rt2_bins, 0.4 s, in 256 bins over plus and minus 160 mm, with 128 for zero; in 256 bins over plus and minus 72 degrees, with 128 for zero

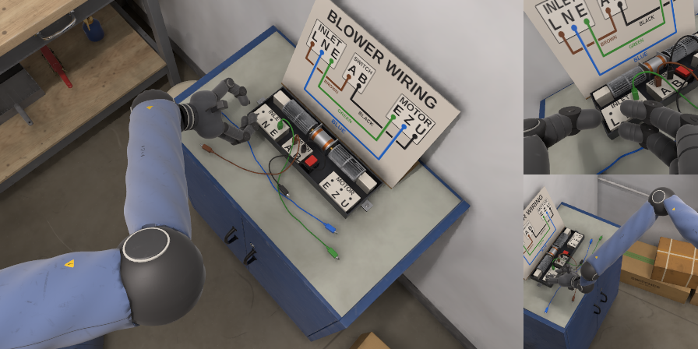R 966 -344 111, 77 -31 -56, -56 -75 -35, 21, tips 0 -22 159, 15 21 160, -15 21 160. Base. Camera 535 -736 1184, 28 23 -93, 63 -77 0

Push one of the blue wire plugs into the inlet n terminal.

0 126 164 130 166 152 124 220 128 128 128 128 128 128 128 128 128 128 128 128
